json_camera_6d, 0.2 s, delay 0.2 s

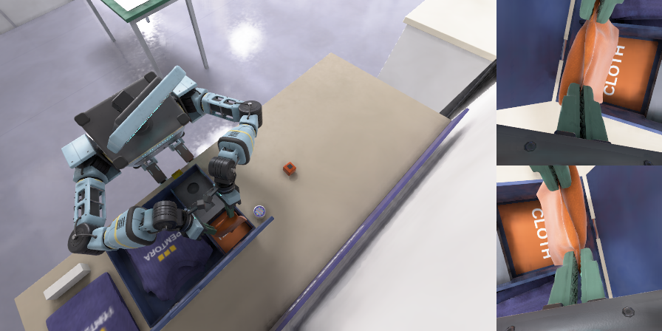R -134 239 842, 57 42 71, 58 40 -71, 6. L -68 182 867, 8 83 55, -58 -40 71, 2. Base. Camera 1850, -6 -45 -89
{"right": {"position": [-0.134, 0.239, 0.842], "rotation": [0.579, -0.815, 0.010, 0.579, 0.402, -0.709], "gripper": 0.006}, "left": {"position": [-0.068, 0.182, 0.867], "rotation": [-0.810, 0.377, -0.449, -0.581, -0.405, 0.706], "gripper": 0.002}, "base": [0.000, 0.000, 0.000]}

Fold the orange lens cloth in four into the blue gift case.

{"right": {"position": [-0.114, 0.273, 0.861], "rotation": [0.554, -0.832, 0.037, 0.533, 0.321, -0.783], "gripper": 0.005}, "left": {"position": [-0.048, 0.215, 0.886], "rotation": [-0.832, 0.362, -0.420, -0.533, -0.315, 0.785], "gripper": 0.000}, "base": [0.000, 0.000, 0.000]}
